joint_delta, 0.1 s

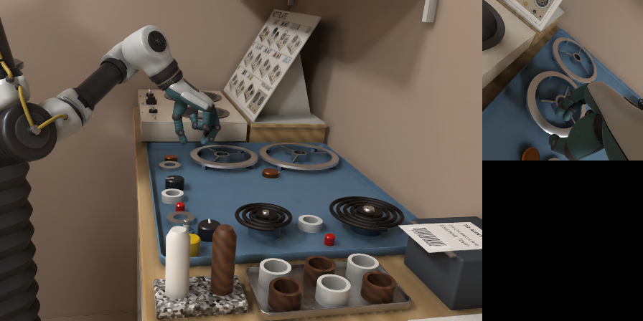R joints -5 21 122 -6 -91 47, 383 -366 58, 0 1 -100, 75 -66 0, 29, tips 15 25 124, 24 68 126, 6 68 125, -10 40 66, -21 39 60. Torso joints 423. Base. Camera -422 -1060 369, 78 54 -32, 59 -81 6

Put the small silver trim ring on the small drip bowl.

R499499497499503500501t500500500i500500500m500500500r500500500l500500500 B500500500
